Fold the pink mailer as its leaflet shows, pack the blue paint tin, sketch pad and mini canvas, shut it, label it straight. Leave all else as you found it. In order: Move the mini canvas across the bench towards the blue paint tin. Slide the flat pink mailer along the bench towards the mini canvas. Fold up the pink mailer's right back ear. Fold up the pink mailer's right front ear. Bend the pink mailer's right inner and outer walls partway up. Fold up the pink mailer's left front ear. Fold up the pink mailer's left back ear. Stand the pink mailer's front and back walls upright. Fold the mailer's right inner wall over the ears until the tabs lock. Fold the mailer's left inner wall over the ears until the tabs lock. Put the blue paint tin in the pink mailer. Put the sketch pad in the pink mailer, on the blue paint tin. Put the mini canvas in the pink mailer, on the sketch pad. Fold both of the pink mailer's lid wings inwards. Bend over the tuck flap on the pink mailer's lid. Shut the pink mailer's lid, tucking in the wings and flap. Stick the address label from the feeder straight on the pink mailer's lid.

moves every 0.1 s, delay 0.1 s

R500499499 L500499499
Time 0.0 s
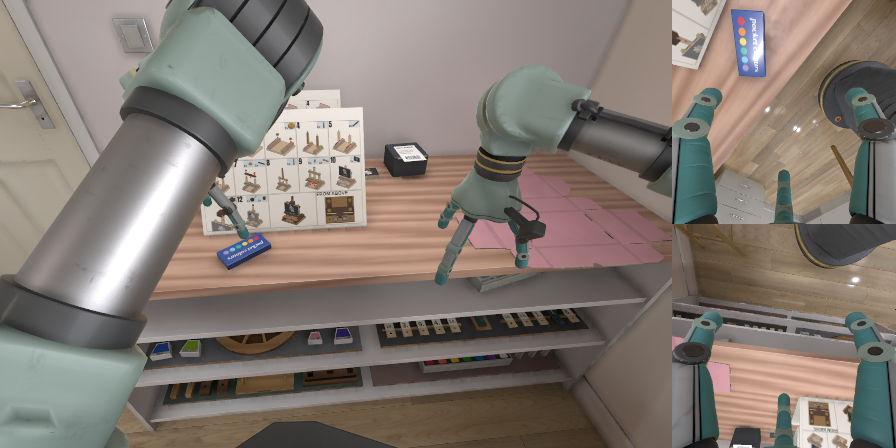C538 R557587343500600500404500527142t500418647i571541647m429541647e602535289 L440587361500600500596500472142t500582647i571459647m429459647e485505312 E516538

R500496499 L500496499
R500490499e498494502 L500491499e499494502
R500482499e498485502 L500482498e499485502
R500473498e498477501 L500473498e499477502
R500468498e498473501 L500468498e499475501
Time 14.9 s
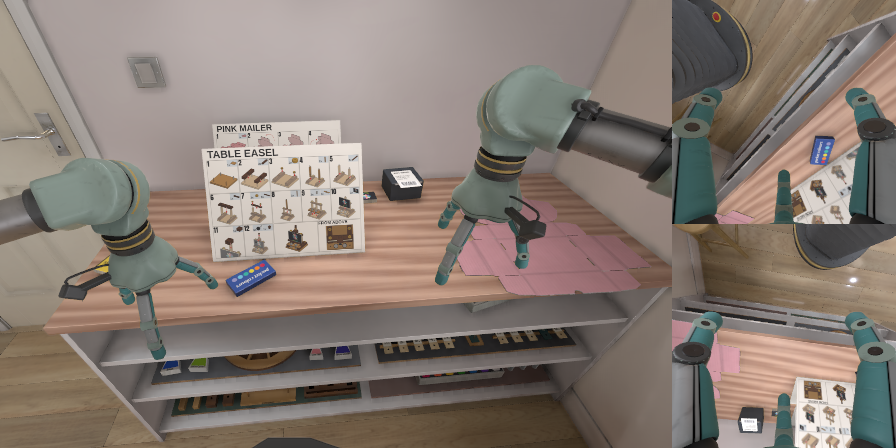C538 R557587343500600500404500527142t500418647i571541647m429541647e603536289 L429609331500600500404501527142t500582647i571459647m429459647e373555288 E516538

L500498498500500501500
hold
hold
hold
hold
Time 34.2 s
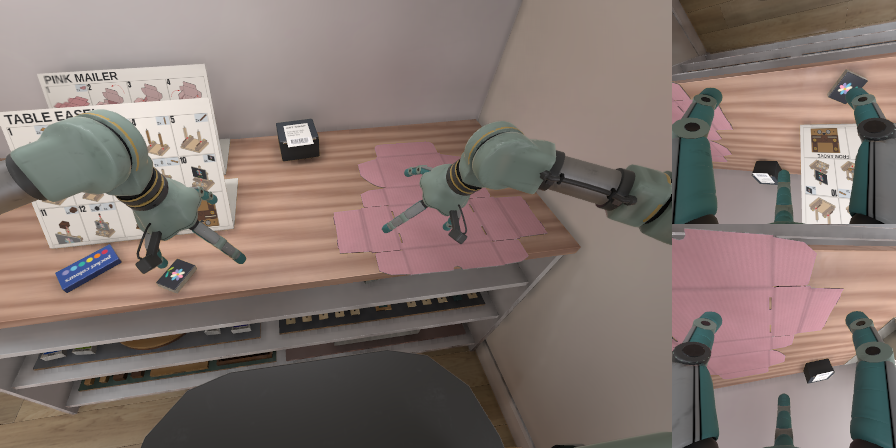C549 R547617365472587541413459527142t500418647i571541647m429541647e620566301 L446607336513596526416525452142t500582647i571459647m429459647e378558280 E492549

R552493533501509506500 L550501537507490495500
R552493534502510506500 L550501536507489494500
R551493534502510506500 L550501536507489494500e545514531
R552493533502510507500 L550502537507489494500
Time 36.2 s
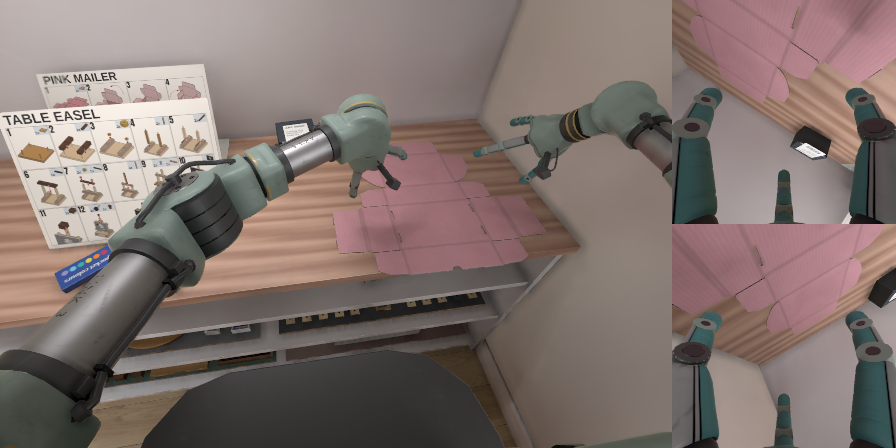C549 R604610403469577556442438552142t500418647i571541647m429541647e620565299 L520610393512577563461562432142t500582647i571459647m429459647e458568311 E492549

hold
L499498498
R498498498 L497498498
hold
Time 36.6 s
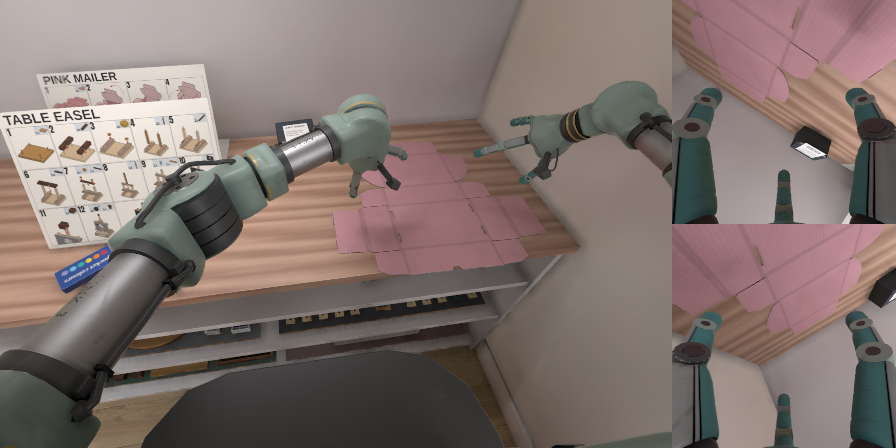C549 R604610403469577556442438552142t500418647i571541647m429541647e620565299 L520610393512577563461562432142t500582647i571459647m429459647e458568311 E492549

hold
hold
hold
R500506503507502503500 L497507503507498499500
R501515508514503506500 L495515507515496498500
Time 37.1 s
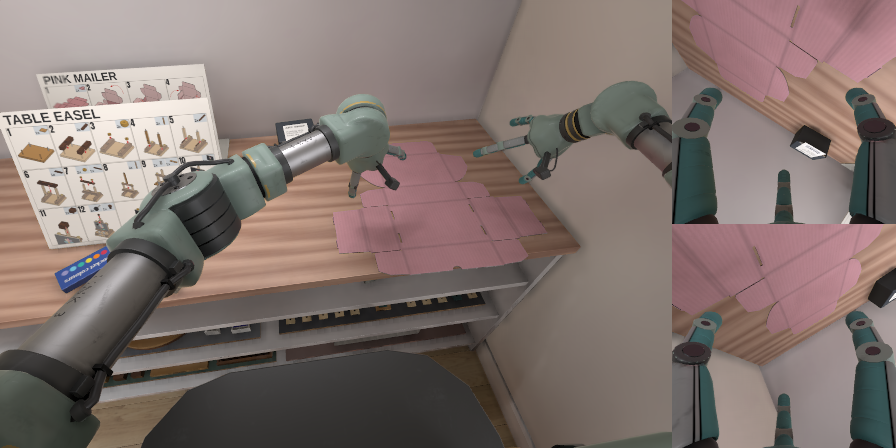C549 R604610403469577556442438552142t500418647i571541647m429541647e620565299 L519610393512577563461562432142t500582647i571459647m429459647e457568311 E492549

R502522512518505509500 L492523510520495498500
R503522513519505509500 L493522511521495497500
R503522514519506509500 L493523512521495497500
R503522513520506508500 L493523512521495497500
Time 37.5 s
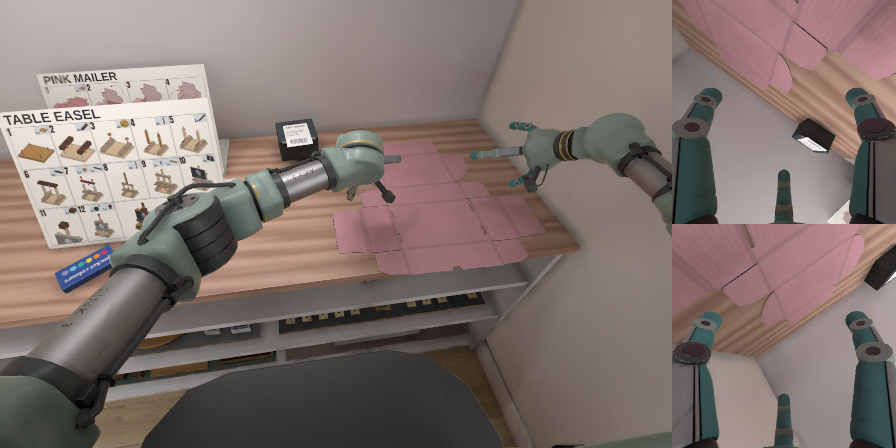C549 R605617408465562570450424542142t500418647i571541647m429541647e621574296 L517616398510562578466575444142t500582647i571459647m429459647e455576309 E492549

R503522512519506508500 L493522511521495498500
R503522510517505508500 L494521509519496498500
R502519506512503505500 L496518505514498498500
R500516501507502503500 L498514501508499499500
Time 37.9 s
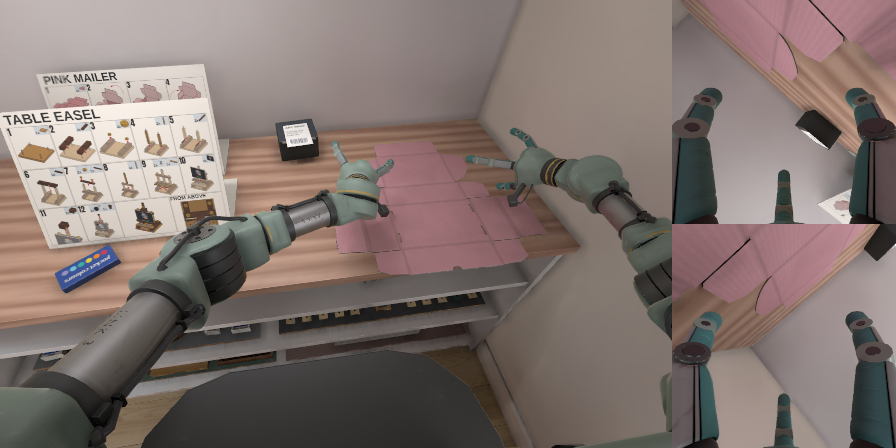C549 R606625414465540585461412526142t500418647i571541647m429541647e614588295 L515625403506541591471588463142t500582647i571459647m429459647e458587304 E492549

R499511497 L499511498
R498509494 L499509495
R500504490 L500506490
R498501487 L499502486e495503499
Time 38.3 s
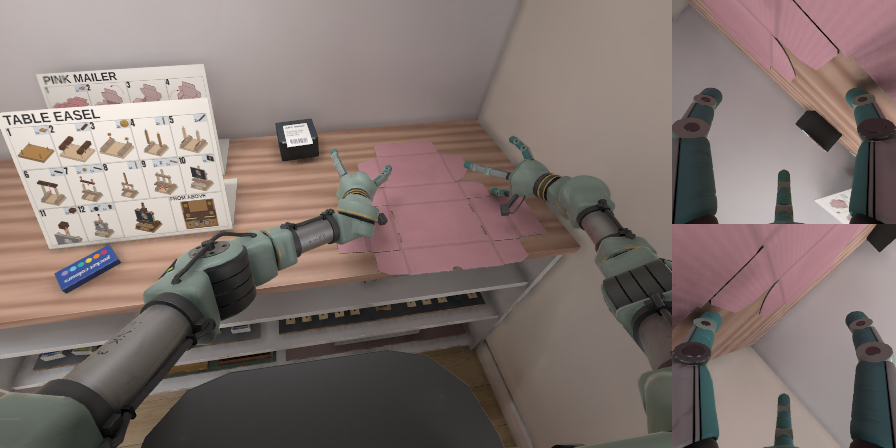C549 R607630414466534587464409521142t500418647i571541647m429541647e609594295 L515630403506534594472591469142t500582647i571459647m429459647e461591302 E492549

R493499486498500499500 L494499486498500500500
R486499489497499498500 L488499489496501500500
R480499491495499497500t500496499 L482499491495501501500
R476499492494499497500t500496498e512487499 L479499492494501501500t500502499
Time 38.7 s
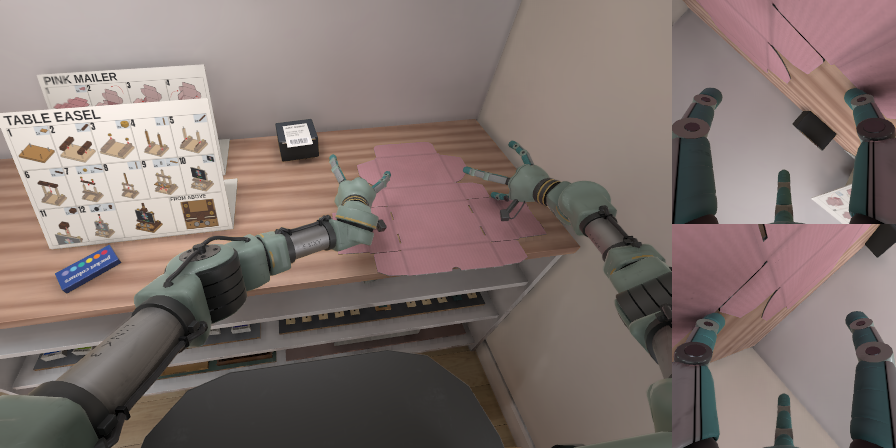C549 R605631411466536587463410523142t500420648i571541647m429541647e613594291 L513631399506536593472590467142t500581647i571459647m429459647e456592302 E492549

R472499491493498497500e512482501 L476499490493501501500
R469499490493498498500t500495498e511478504 L474499489493502501500
R466500488493498497500t500495498 L472500488492502501500
R464500487492498497500 L470501488492502501500t500502499
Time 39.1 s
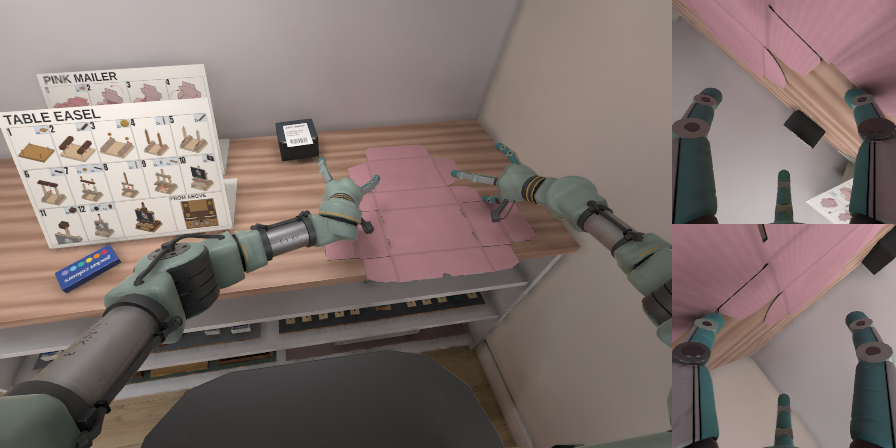C549 R596631408466544583459413528142t500420647i571541647m429541647e619588290 L506631396507544590470587460142t500581647i571459647m429459647e445592303 E492549

R462501486491498497500 L469501487491502501500
R461502486490498497500 L467501486490502501500e466490500
R459502485490498497500 L466501486490502501500t500503499e466487500
R459503485490498496500t500495498 L466502486490502501500e467486499
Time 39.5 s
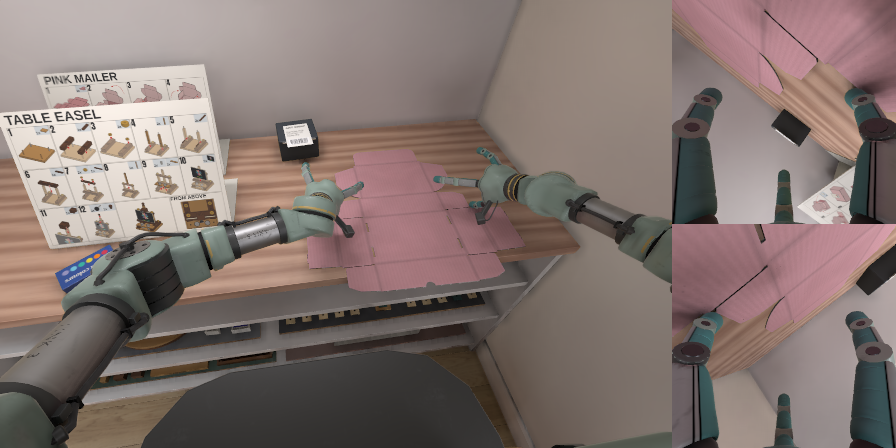C549 R584632404466553578454419536142t500419647i571541647m429541647e621578293 L495632392509553584468582452142t500581646i571459647m429459647e432590302 E492549

R458503485490498496500 L466502485490502501500
R458503485491498496500 L466503485489502502500
R459504485491498497500 L466503485489502502500
R460504486491498497500 L467503485490502501500t500503499
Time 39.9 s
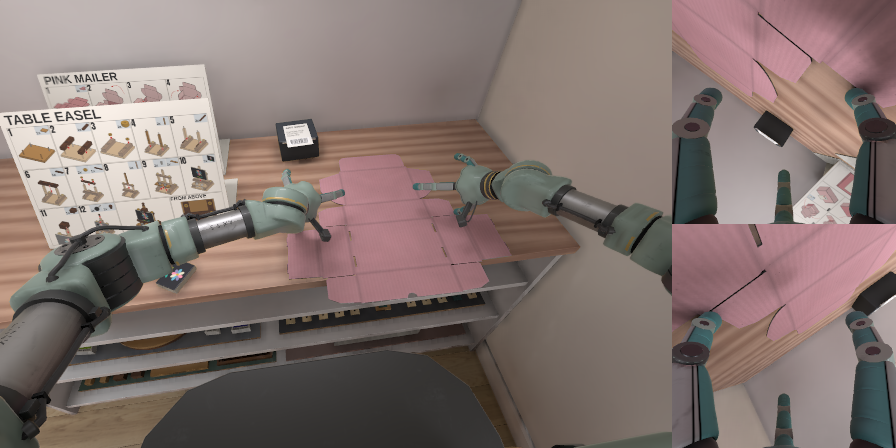C549 R571634399468564570449426544142t500417646i571541647m429541647e619578296 L483634386510564577466574443142t500581647i571459647m429459647e420586301 E492549

R461504486491498497500t500497499 L468503486491502501500
R462504487491498497500 L469502486491502501500
R464504487491498497500 L470503487491502501500t500504499e479486496
R466504488492499498500t500498500 L472503488492502501500
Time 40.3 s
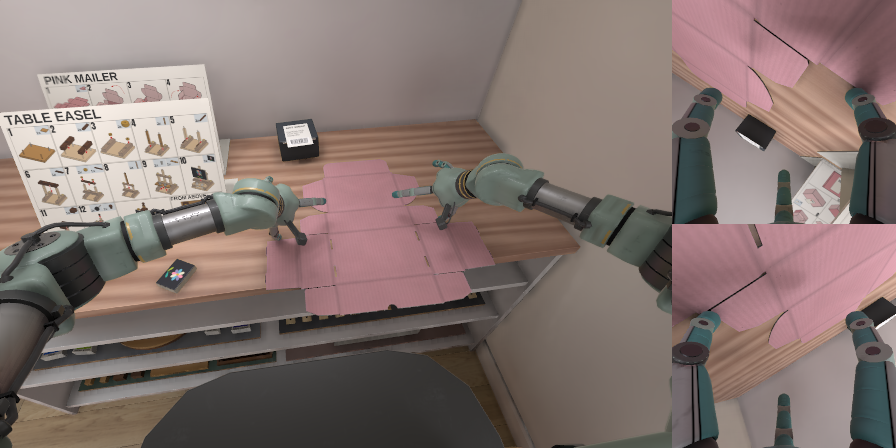C549 R558635394470573562444434550142t500416646i571541647m429541647e615578301 L472635381510573568463566435142t500582647i571459647m429459647e410582299 E492549

R469504488493499498500t500499500 L475502489493502501500
R472503489494499498500 L478502489493501501500
R475503491495499499500t500501500 L480502490494501501500t500503499
R478503492495499499500 L483502492495501501500
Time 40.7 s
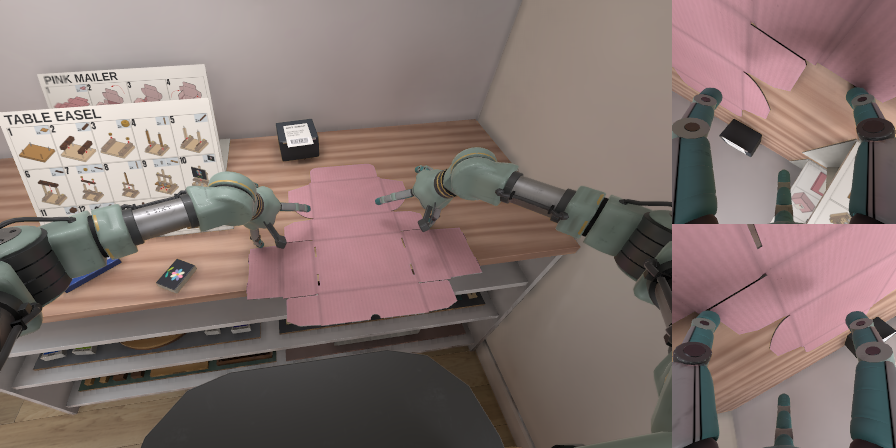C549 R548636390472579554440442555142t500416646i571541647m429541647e609578305 L463637377511579560461559429142t500583647i571459647m429459647e403577297 E492549

R485502494 L489501494
Rt500501500 Lt500501500
hold
hold
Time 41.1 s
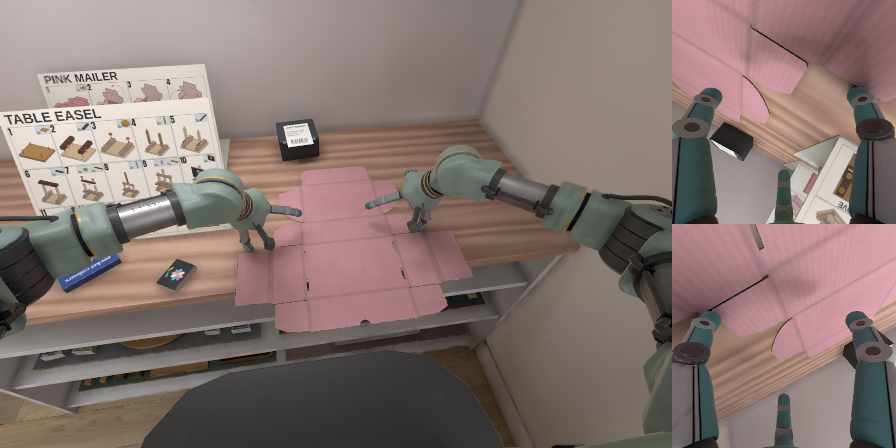C549 R542637388473582550438445556142t500417646i571541647m429541647e606578308 L459637375510582556459555427142t500583647i571459647m429459647e401576295 E492549

R503490499502498504500t500505500i496498500m504498500 L504486498499502500500t500496500i496502500m504502500
R506483499503495506500t500513501i489494500m510494500 L510476495496504501500t500487500i489506500m511506500
R511483498505491510500t500513501m510494500 L522478485491507504500i490506500m510506500
R512490496506488512500t500510500i491495499m509495499 L534494473487510506500t500490499i491506499m509505499
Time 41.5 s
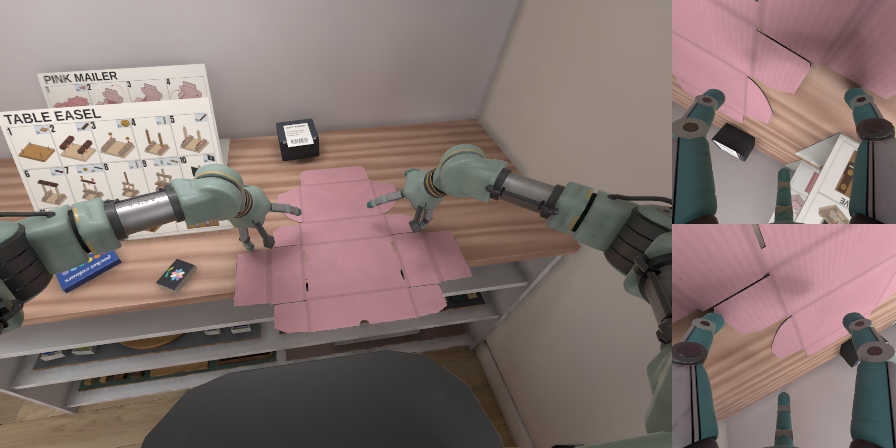C549 R543635388469581550439443554138t500423647i567538648m433538647e609577306 L460634374511583554458553427138t500578647i566462647m434462647e401573296 E492549

R514497496508486514500t500506499i492495499m509495499 L541507464484512507500t500494499i491506499m509506499
R515500498508485514500t500505500i491495500m510495500 L543510463483513507500t500494500i490506500m510506500
R514501499509485514500t500505500i490495500m510494500 L542511463483513508500t500494500i495502500m509505500
R514501500509485513500t500506500i490494500m511494500 L541511463483513508500t500494500i495503500m505503500
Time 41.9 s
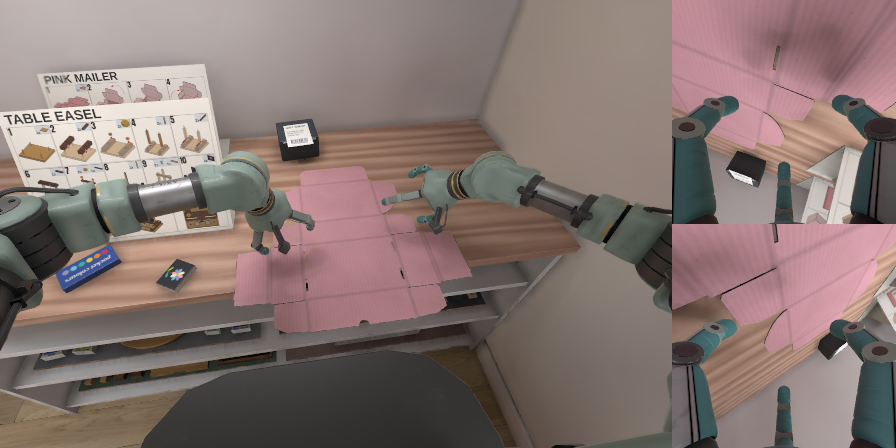C549 R547633387449570550441429539112t500434647i555531647m446532646e615578300 L473634363510592537444536425111t500566647i554469646m446469646e409569302 E492549

R513502500509485513500t500508500i490494500m510494500 L540511463483513508500t500493500i496502500m503502500
R513502501509485513500t500508500i490494500m510494500 L541511463483513507500t500499500i496503500m504502500
R511502502508485514500t500508500i491495500m504497500 L542511463483513507500t500490500i482510499m518510499
R509500503508486514500t500508500i496498500m504497500 L539511465484512507500t500497500i499500500m501500500
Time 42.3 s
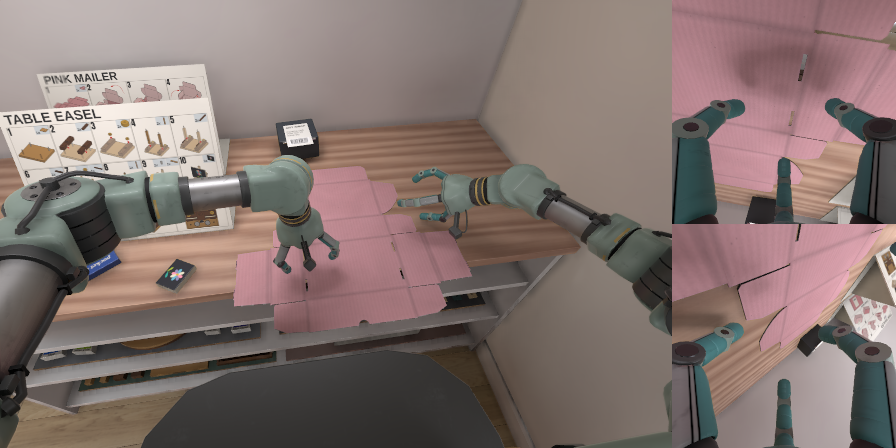C549 R552634388430555545448417522089t500443647i543525647m457525647e615586295 L488639349505599515430514430098t500559647i549472646m451472646e423567308 E492549

R504498501506490510500t500509500i497498500m503498500 L527507475489509505500t500498500i499500500m499500500
R501498499t500509500i498499500 Lt500501499i508495500m491495500
Rt500503500i493496499m506497499
Rt500511498i483490496m518490496 Lm497498500
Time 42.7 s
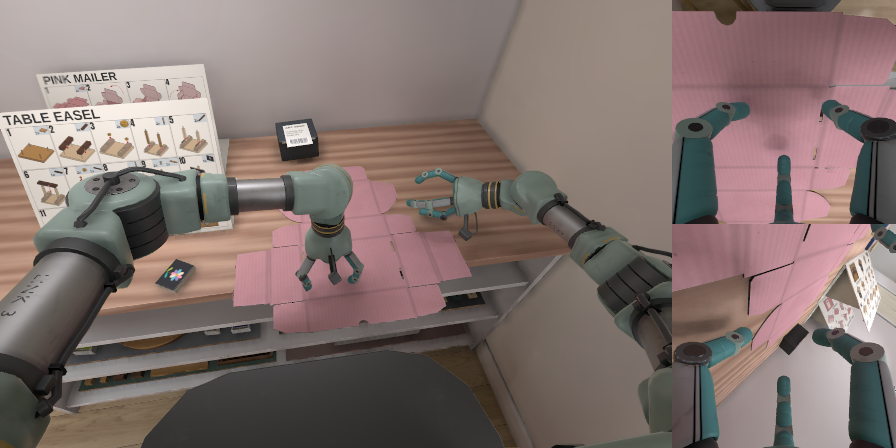C549 R554634388418542538458410509075t500453647i538522647m461522647e608593296 L498643340499600500421499438091t500556647i545474646m455474646e436568310 E492549

Rt500504499i496498499m504498499
R499498499t500501500i505503501m496502501
Rt500497501
R499498500
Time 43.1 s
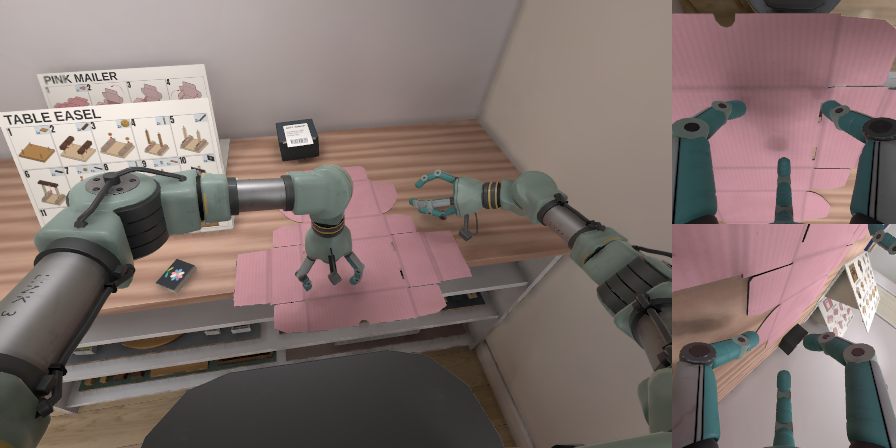C549 R554634388418542538458410509059t500459646i531518646m469518645e609593297 L498642340500600500421500438095t500555646i548472646m452472646e436568311 E492549

L499499500
Rm499501500
hold
hold
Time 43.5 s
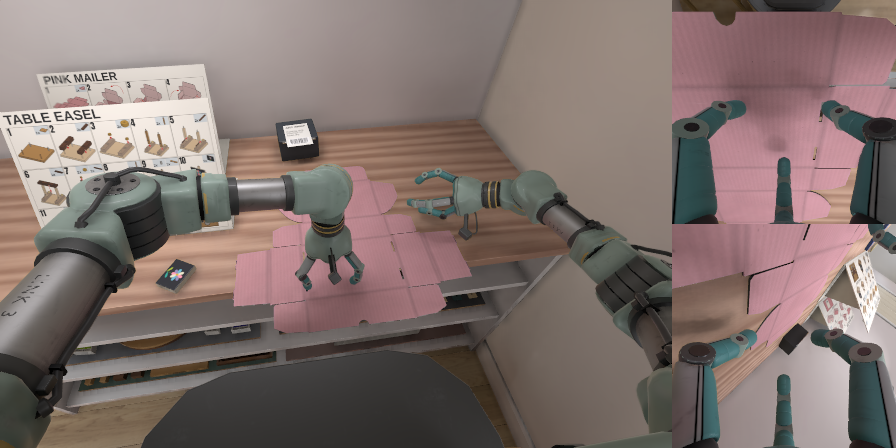C549 R554634389418542538458410509070t500457647i537521647m463521647e608593297 L498643340500600500421500438095t500555646i548472646m452472646e436568311 E492549

R498500499 L499506499
R498502499 L499513499
R498504499 L499516499
R498505499 L499512499
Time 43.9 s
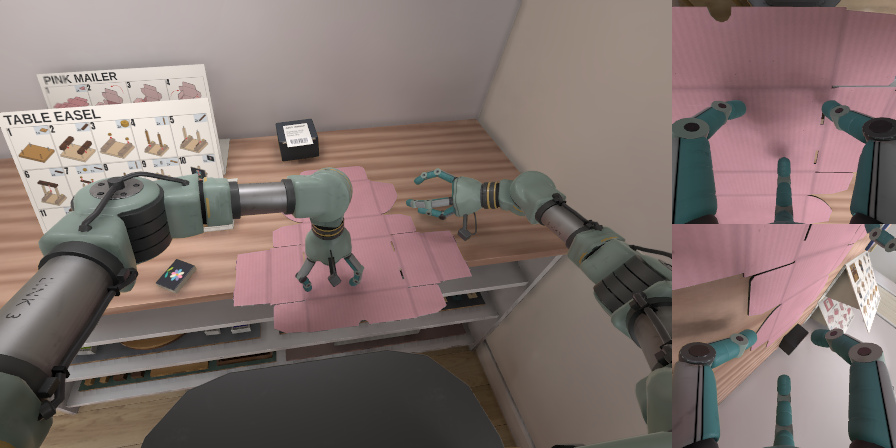C549 R554635389418542538458410509070t500457647i537521647m463521647e608593297 L498646340500600500421500438095t500555646i548472646m452472646e436569310 E492549

R498505499 L499509499
R498504499501499500500 L499507499
L499506498t500500501
hold
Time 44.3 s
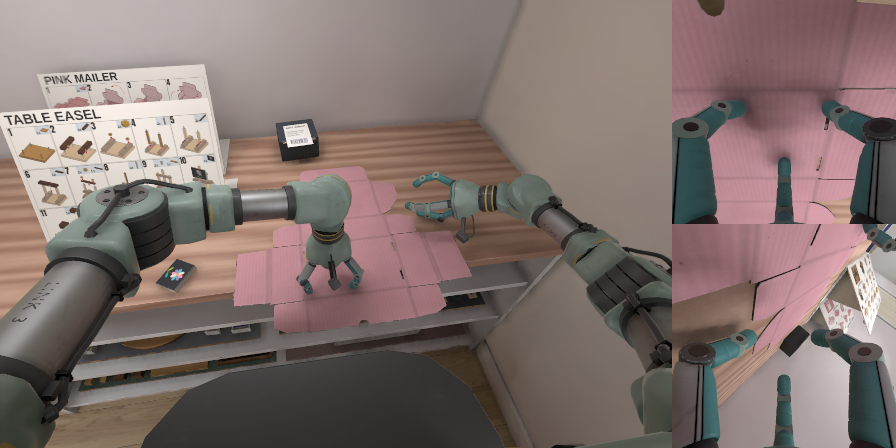C549 R553637389418542538458410508070t500457647i537521647m463521647e606594298 L498648341500600501421501438095t500555646i548473646m452473646e437572310 E492549

hold
Li500499501m500499501
R499499499
Li500499502m500498501
hold
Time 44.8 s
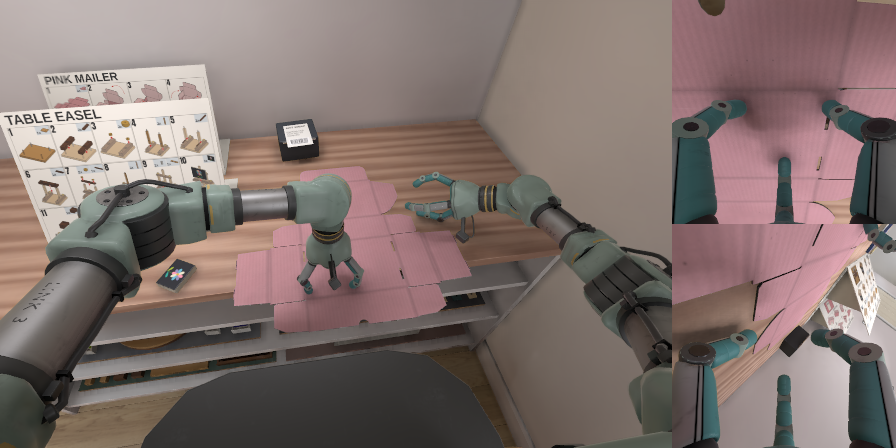C549 R553637389418542538458410508070t500457647i537521647m463521647e606595299 L498648341500600501421501438095t500556647i548473646m452473646e437572310 E492549

R499499499 L498508497503500501500
R499501499 L498511497509499502500
R499502499 L498512496514499503500i500498501m500497501
R499503499 L498513496517500504500t500499500
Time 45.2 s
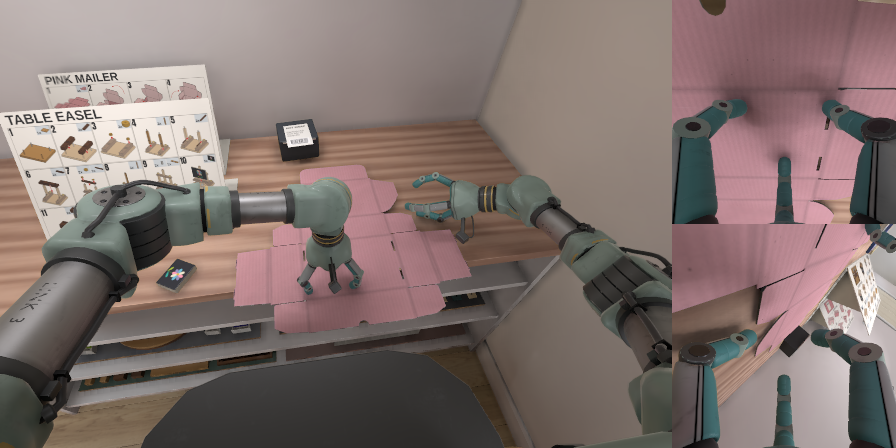C549 R553638390418542538458410508070t500457647i537521647m463521647e606595299 L498648341500600507422505438095t500556647i549474647m452473646e436572310 E492549

R495503499 L498513497514500503500i499497501
R487502498 Li499497501
R480501497 L498512500m499496501
R476500496 Lt500498500i499496501
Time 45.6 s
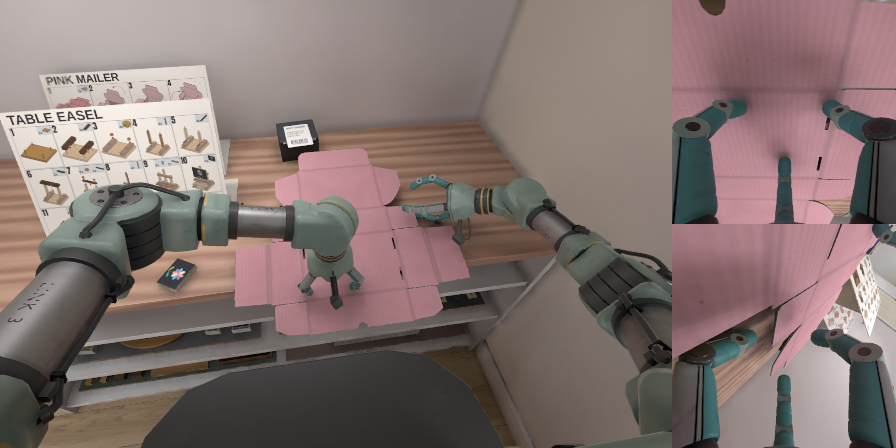C549 R551639390418542538458410508070t500457647i537521647m463521647e604596300 L499648341498597522421512440095t500556646i548473646m452473647e434572311 E492549

R480494495
R488481493
R493472492 L498512501499499501500m499495501
R490469492 L498512501497499501500t500498501
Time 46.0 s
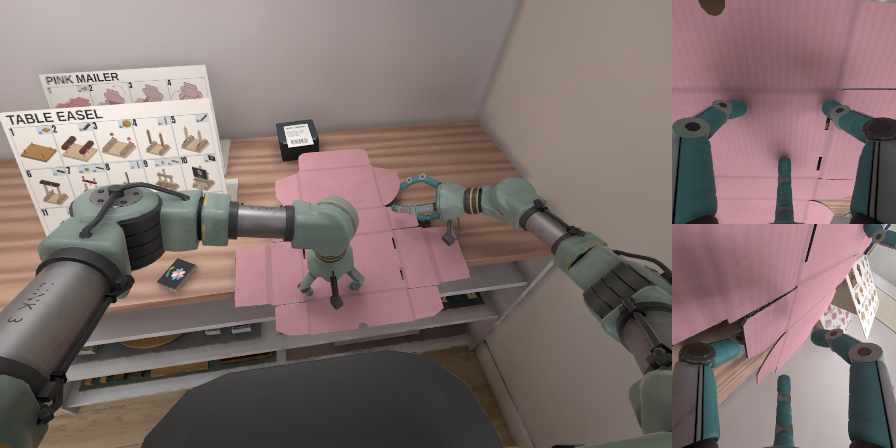C549 R545635387418542538458410508070t500457647i537521647m463521647e606596298 L499648341498598522421512440095t500556646i548473646m452473647e435572311 E492549

R481476494500499500500 L498512501493499500500
R473483497500497500500 L498512502490499500500i500495502
R467494499499495500500 L498512502487499499500m499494500
R465502500499493500500 L498512502486500499500
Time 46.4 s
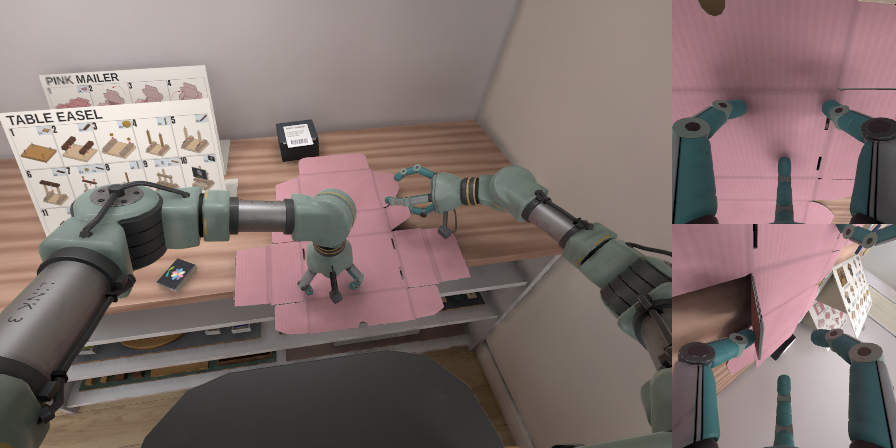C549 R538628386417542537457410507071t500456647i537521647m463521647e610593298 L498648341499599514421508439095t500556647i548473646m452473647e435572311 E492549

R466509499500493500500t500502500 L498512501488500499500t500498500
R467513497500492501500 L498512500492500500500
R470518496500492501500 L499512499496500501500i500495501
R474523496500493500500 L499512498m499494501
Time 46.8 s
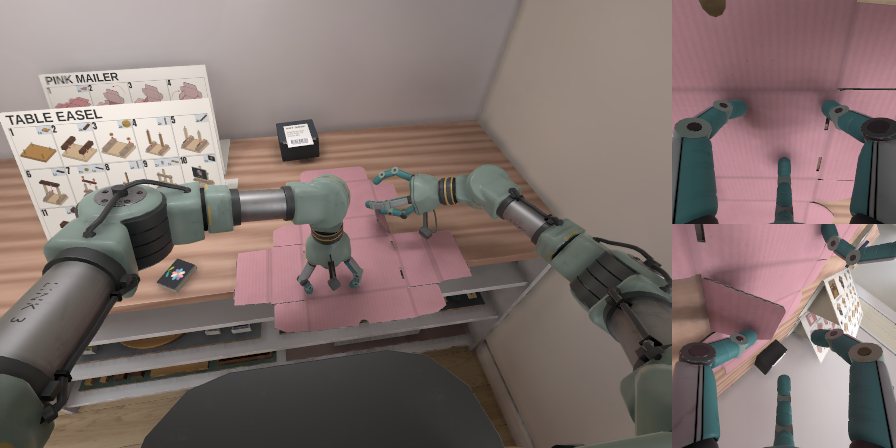C549 R526631384414542529457410503070t500457647i537521647m463521647e602595302 L498648342501600501421502438095t500555647i548473647m452473646e436572311 E492549

R481521497500495500500 L499512498499500502500
R489513498500497500500
hold
Li500494500
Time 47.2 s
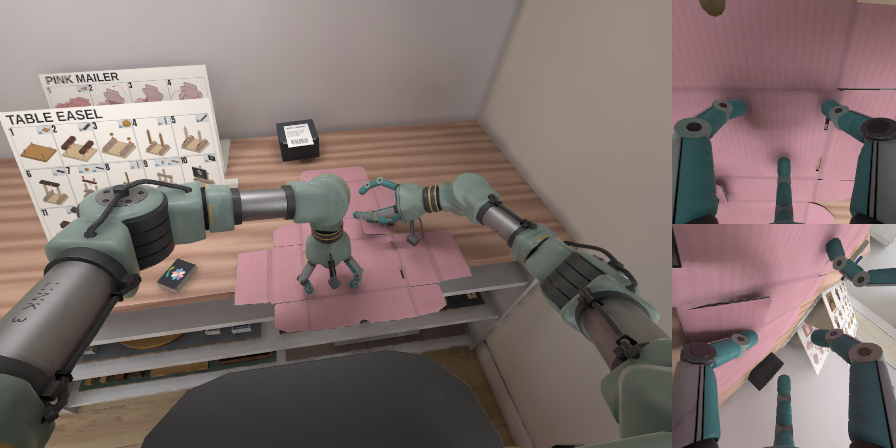C549 R520638383412542523457410501069t500458647i537521647m463521647e594599304 L499648342501600501422501438095t500555647i548473647m452472646e437572311 E492549

Rt500499500
hold
Lm499494501
Rt500498500
R501500501
